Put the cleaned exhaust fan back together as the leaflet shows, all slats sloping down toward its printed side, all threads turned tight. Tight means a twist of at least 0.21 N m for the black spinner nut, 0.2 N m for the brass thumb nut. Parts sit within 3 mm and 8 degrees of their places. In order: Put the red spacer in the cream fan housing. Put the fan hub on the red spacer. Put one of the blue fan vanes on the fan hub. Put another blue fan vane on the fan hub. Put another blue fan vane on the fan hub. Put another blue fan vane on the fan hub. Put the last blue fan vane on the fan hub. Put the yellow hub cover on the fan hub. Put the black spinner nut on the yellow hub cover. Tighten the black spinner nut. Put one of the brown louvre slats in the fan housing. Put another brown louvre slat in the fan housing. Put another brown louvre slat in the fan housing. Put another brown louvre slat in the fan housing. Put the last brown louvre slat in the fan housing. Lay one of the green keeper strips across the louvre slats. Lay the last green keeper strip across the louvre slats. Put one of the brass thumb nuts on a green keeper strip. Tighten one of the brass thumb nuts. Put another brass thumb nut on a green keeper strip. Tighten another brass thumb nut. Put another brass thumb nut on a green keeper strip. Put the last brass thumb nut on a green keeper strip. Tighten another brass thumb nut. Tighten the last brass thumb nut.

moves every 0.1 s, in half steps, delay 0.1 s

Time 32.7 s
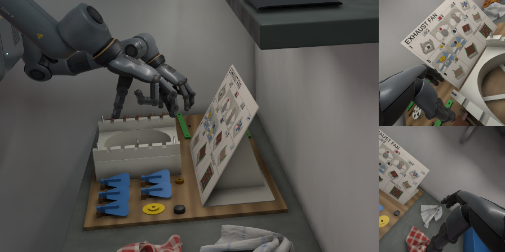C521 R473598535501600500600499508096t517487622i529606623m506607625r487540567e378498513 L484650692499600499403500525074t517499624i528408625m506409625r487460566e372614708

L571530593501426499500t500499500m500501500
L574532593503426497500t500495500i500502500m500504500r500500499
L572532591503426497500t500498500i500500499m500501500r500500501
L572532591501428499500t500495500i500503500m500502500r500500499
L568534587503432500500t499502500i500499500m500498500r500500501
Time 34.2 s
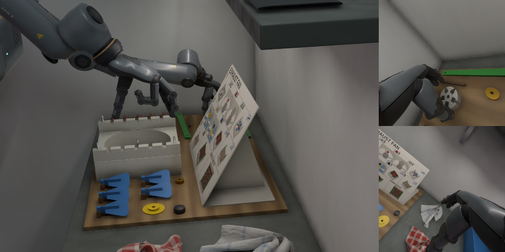C521 R473599535501600500600499508096t517487622i529606623m506607625r487540567e378498513 L515669732501600500434500425071t517497624i528410625m506409625r487460567e413603692

hold
L499516499
L499532499499500501500
L501538499
L501532499
L499520499
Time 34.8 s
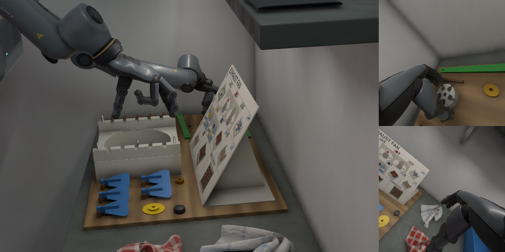C521 R473598535501600500600499508096t517487622i529606623m506607625r487540567e378498513 L515674732500600499434500425071t517497624i528410625m506409625r487460567e416600691

hold
hold
Lt500498500i500503500m500503500
Lt500496500i499505500m500505500
Li499506500m500505500
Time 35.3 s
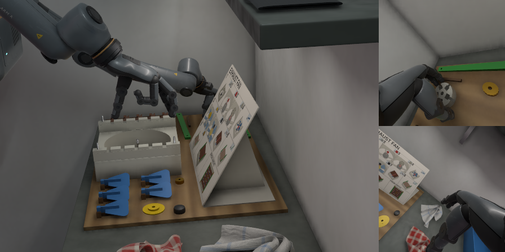C521 R473598535501600500600499508096t517487622i529606623m506607625r487540567e378498513 L516676732501600500434500425070t517497624i528410625m506410625r487460567e417600690

Lt500496500m500505500
Lt500496500i499506500m500505500
Li499506500m500505500
Lt500496500i499505500m500505500
Lt500496500i500505500m500505500
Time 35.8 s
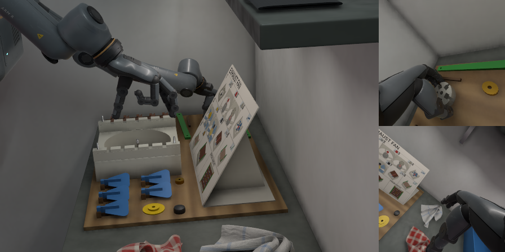C521 R473599535501600500600499508096t517487622i529606623m506607625r487540567e378498513 L515677732500600499434500425057t517491624i527417624m506418625r487460567e417600690

Lt500501500i500501500m500505500
Lt500498500i500501500m500501500
Lt501492499i500503500m500502499r500500498
Lt501486499i500506500m500504499r500500497
Lt501486499m500505499
Lt500486499i499509499m500508498r500500497
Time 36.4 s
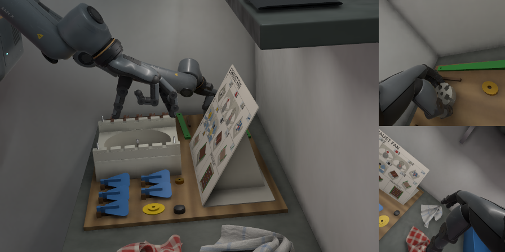C521 R473599535501600500600499508096t517487622i529606623m506607625r487540567e378498513 L515677732500600499434500425052t517489624i527420625m506421625r487460565e417600690

Lr500500497
Lr500500497
Lt501486499r500500497
L500496500
L499474499500502500500t502486499m500507499r500499497
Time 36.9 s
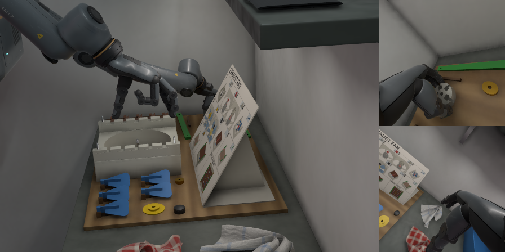C521 R473599535501600500600499508096t517487622i529606623m506607625r487540567e378498513 L515677732500600499434500425051t516489624i526421625m506421624r487460561e417600690

L496448493500506500500
L485430481500522500500
L473420468501540501500r500499498
L454428450501560501500
L444442432500580500500
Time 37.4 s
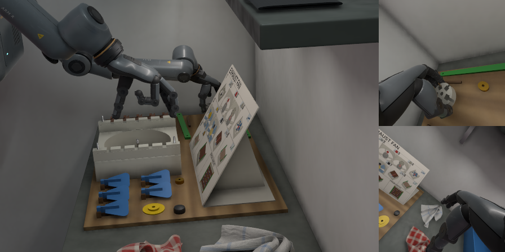C521 R473599535501600500600499508096t517487622i529606623m506607625r487540567e378498513 L512663728500600500423500437051t517489624i526421625m506422625r487459558e405608694

L436452421499592501500e413522547
L433454415499598501500e425504557
L432456410499600501500
L432456410499600501500
L431456409499600501500
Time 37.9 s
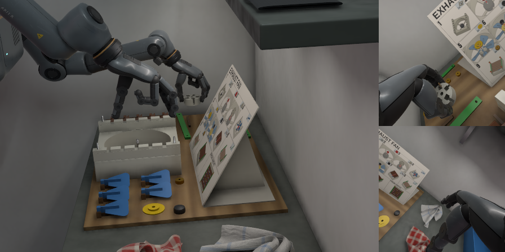C521 R473598535501600500600499508096t517487622i529606623m506607625r487540567e379498513 L493648704500600501403500524051t517489624i526421625m506422625r487458556e381612709

L432456410497600503500
L433460412497600503500
L436468415498596504500e520480517
L441482424500574503500
L448496431499548501500
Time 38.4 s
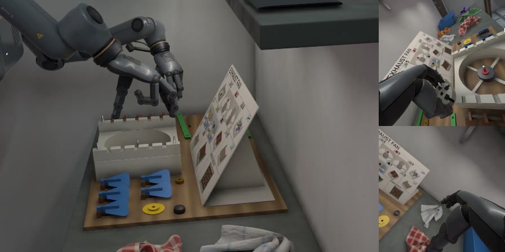C521 R473598535501600500600499508096t517487622i529606623m506607625r487540567e378498513 L474637681500600501459499591051t517489624i526421625m506422625r487458556e381607716

L445518431497524503500
L438540423
L438558423499502501500
L445568431
L454562444
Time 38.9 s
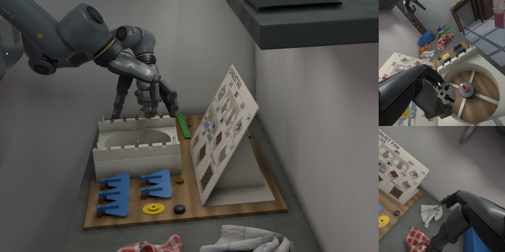C521 R473598535501600500600499508096t517487622i529606623m506607625r487540567e378498513 L460645663500600500474499597051t517489624i526421625m506422625r487458556e374611713

L468546462
L481526476
hold
hold
L501500501
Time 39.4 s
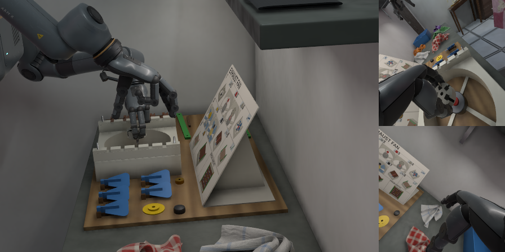C521 R473599535501600500600499508096t517487622i529606623m506607625r487540567e378498513 L453655653500600500474500597051t517489624i526421625m506422625r487458556e367614709

hold
L500500500
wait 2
L499508501500502500500
L499518501
L500522500
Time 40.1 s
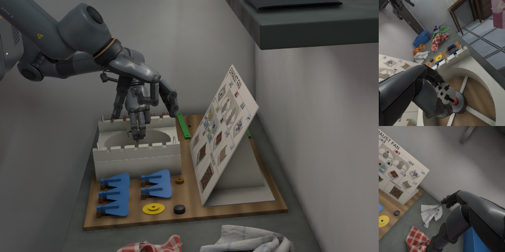C521 R473599535501600500600499508096t517487622i529606623m506607625r487540567e378498513 L453657653499600500475500597051t517489624i526421625m506422625r487458556e367614709

L500522500
L500530500
L500536500
L499534501
L499526501e496506490
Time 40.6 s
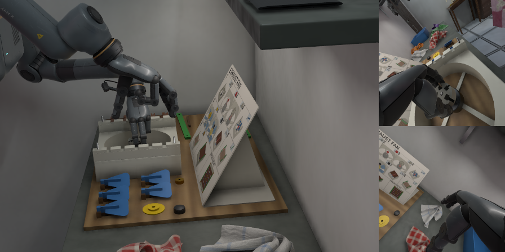C521 R473599535501600500600499508096t517487622i529606623m506607625r487540567e378498513 L453665653499600500475500597051t517489624i526421625m506422625r487458556e367615708

L500514500
hold
hold
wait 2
Lt500493500i500504500m500504500
Lt499500500i500501500m500501500
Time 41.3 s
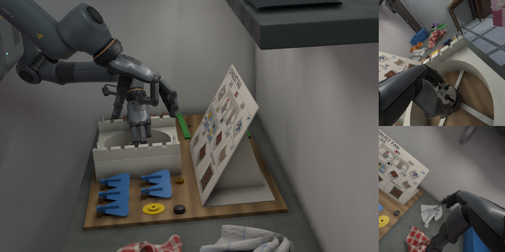C521 R473599535501600500600499508096t517487622i529606623m506607625r487540567e378498513 L453667653499600500475500597051t517489624i526421625m506422625r487458556e366616707

Lt500501500i500499500m500499500
Lt500501500i500498500m500498500
Lt501502500i500498500m500498500
Lt500502500i500497500m500497500
Lt500506500i501493500m500492500r500501504
Lt500504500r500501505
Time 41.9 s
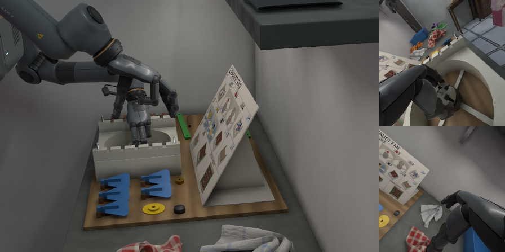C521 R473599535501600500600499508096t517487622i529606623m506607625r487540567e378498513 L453668653499600500475500597058t517492624i527417625m506418625r487458556e366616707

Lt500502500r500500506
Lr500501506
Lr500501505
L500498500
L500484500
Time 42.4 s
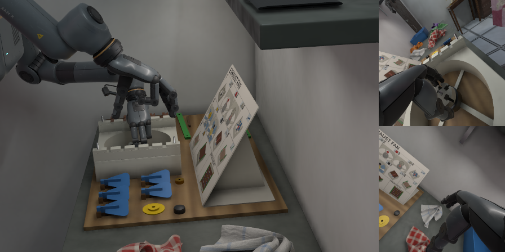C521 R473599535501600500600499508096t517487622i529606623m506607625r487540567e378498513 L453667653499600500475500597067t517495624i527412625m506412625r487460566e366616707

L500458503r500500501
L502436514499486499500t500495500i499506500m500506500
L506422530499466499500t500490500i499511500m500511500
L507426553499444501500t500489500
L511442577499420501500t500497500i500505500e440508484
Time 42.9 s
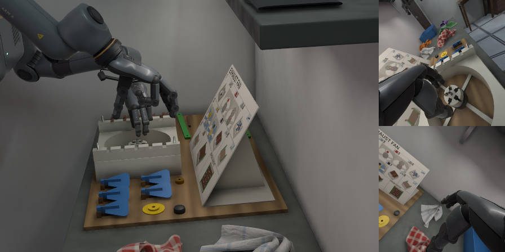C521 R473599535501600500600499508096t517487622i529606623m506607625r487540567e378498513 L454653658500600499458501591053t517489624i527419625m506419625r487460567e363614709

L514462590500406500500t500498500i500502500e435514464
L515478594501402499500t500501500m500501500e446518452
L515488581501414499500t501495499i500503499m500503499r500500499e464518452
L510496561500434500500t500497500i500501500m500501500r500500501e481514458
L507500537501460501500t500495500i500502500m500502500r500500499
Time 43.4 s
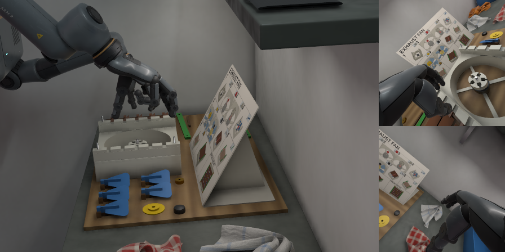C521 R473598535501600500600499508096t517487622i529606623m506607625r487540567e378498513 L457644681501600499405501531043t517484623i526424624m506424624r487460566e349618700

L502504517503484500500t499500500i500499500m500499500r500500501
Lt500501500i500499500
hold
hold
L501500499500500500500
R500504500499498501500
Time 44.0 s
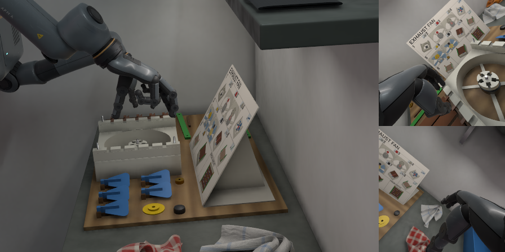C521 R473599535501600500600499508096t517487622i529606623m506607625r487540567e378498513 L458645684501600499402501520043t517483624i526423625m506423624r487460567e348619697

R500512497497494500500 L500500500
R499520496496492501500e503524473
R497526494494488503500e504534466
R496534496491484502500e507540464
R494544497490482504500e509552459
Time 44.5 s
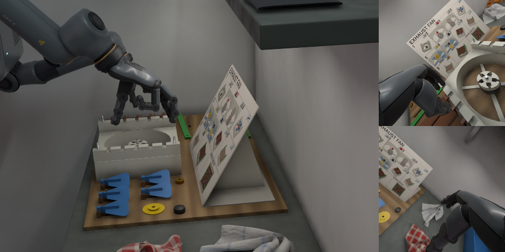C521 R473602534500600497599501514096t517487622i529606623m506607625r487540567e379502508 L458645684501600499402501520043t517483624i526423625m506423624r487460567e348619697

R492552500488478505500e509562454
R490558504488474508500e511572452
R485564508487470509500e512584454
R481570512488466511500e510592458
R476574519490462512500
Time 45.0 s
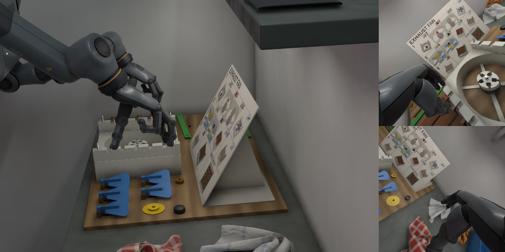C521 R470617534496599486593509535096t517487622i529606623m506607625r487540567e382520496 L458645684500600499402501520043t517483624i526423625m506423624r487460567e348619697

R470576527491458514500
R466576537492454512500
R464574546495452513500e503610486
R462572553498450513500e502620496
R460564558501448510500e496612504
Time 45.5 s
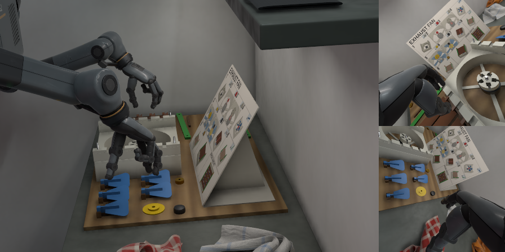C521 R462638542492597475570523567096t517487622i529606623m506607625r487540567e384549489 L458645684501600499402501520043t517483624i526423625m506423624r487460567e348619697

R459558562504448510500e498602513
R460550566508448509500e496598520
R463542569511450506500e494594527
R464534568511452503500e494584529
R467526562511458501500e494568529
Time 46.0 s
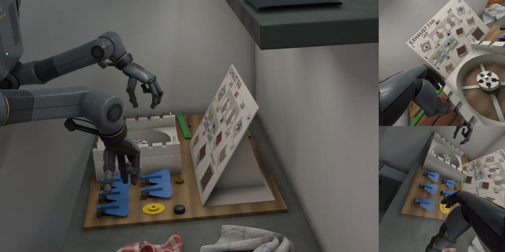C521 R451654559496597477528524593096t517487622i529606623m506607625r487540567e383577493 L458645684500600499402501520043t517483624i526423625m506423624r487460567e348619697

R470520557511462501500e494560529
R476514548511468501500e496550528
R483510540510476499500e497538524
R489506529508482500500e498526518
R492504518506488500500e499516511
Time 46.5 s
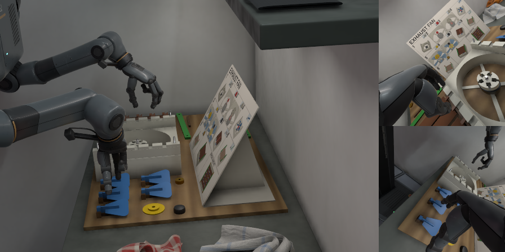C521 R444659575502599487494513599096t517487622i529606623m506607625r487540567e381593501 L458645684501600499402501520043t517483624i526423625m506423624r487460567e348619697

Re498506504
hold
hold
hold
R500488500t500504501i500496501m500496500
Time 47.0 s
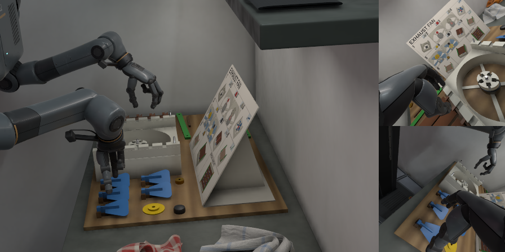C521 R443659576502599489491512599096t517487622i529606623m506607625r487540567e381594502 L458645684501600499402501520043t517483624i526423625m506423624r487460567e348619697

R500480500t500510502i499491501m500490500
R500496500t500511501i499489501m500488500
R500520500t500512501i499488500m500488500
R500536500t500512500i499488500m500488500
R500540500t500512500i499489500m500488500
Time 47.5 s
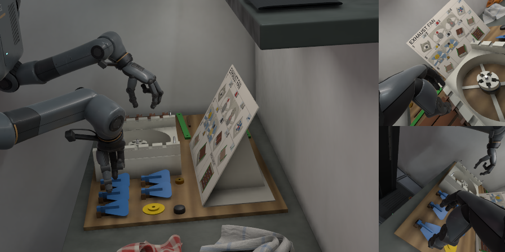C521 R443660576502599488491512599075t517501624i528592625m506593625r487540567e381594501 L458645684501600499402501520043t517483624i526423625m506423624r487460567e348619697

R500538500t500511500i499488500m500488500
R500532500t500511500i499488500m500488500
R499518499t500510500i499488500m500488500
R500506500t500509500i500495500m500495500
Rt500507500i500495500m500495500
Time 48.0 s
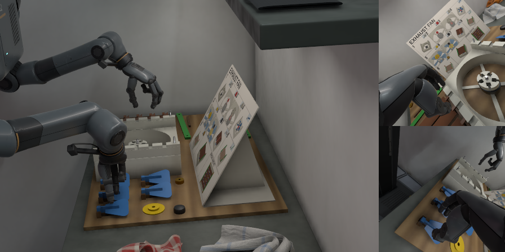C521 R443668576502599488491512599040t517517624i526573625m506574625r487540567e381597504 L458645684501600499402501520043t517483624i526423625m506423624r487460567e348619697

Rt500503500m500497500
Rt500499500i500499500m500499500
Rt500506499i500496499m500496499r500500499
Rt500502500i500500499m500499500
Rt500505499i500498499m500498499
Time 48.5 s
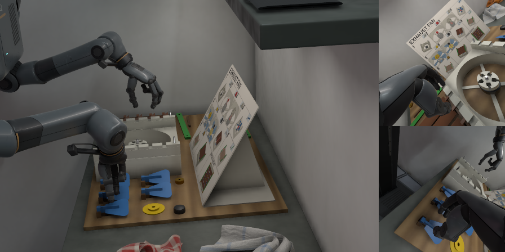C521 R443668576502599488491512599029t517524623i526569624m506570624r487540567e381597504 L458645684501600499402501520043t517483624i526423625m506423624r487460567e348619697

Rt500499500i500502500m500501500
Ri500501501r500500501
R499502499
R502516496500502500500
R503532492499504501500
R503536492
R503532494
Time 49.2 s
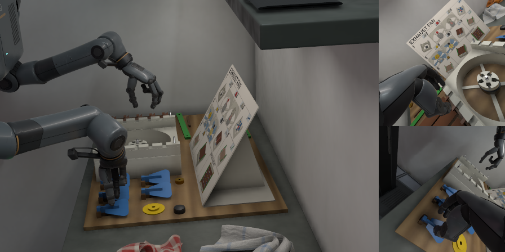C521 R444672575501599488492512599030t517524623i526570625m506570624r487540567e381598504 L458645684501600499402501520043t517483624i526423625m506423624r487460567e348619697

R501520499
hold
hold
Ri500497499m500498500
Ri499494500m500496500
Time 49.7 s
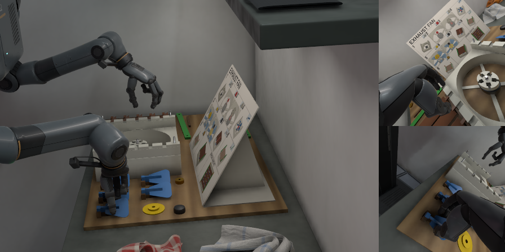C521 R444676575501599488492512599030t517524623i526570625m506570624r487540567e381599506 L458645684501600499402501520043t517483624i526423625m506423624r487460567e348619697

hold
Ri500496500m500496500
Ri499494500m500496500
Rm500496500
Ri500495500m500496500
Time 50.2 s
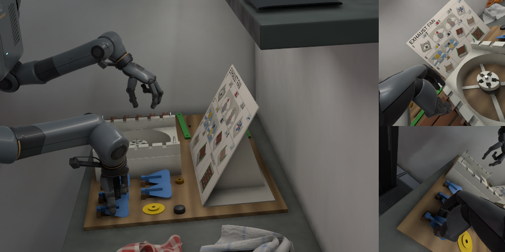C521 R444676575501599488492512599023t517523623i525562625m506564624r487540567e381599506 L458645684501600499402501520043t517483624i526423625m506423624r487460567e348619697

Ri499494499m500496500
Ri499494500m500496500
Rm500496500
Ri500495500m500496500
Rm500496500
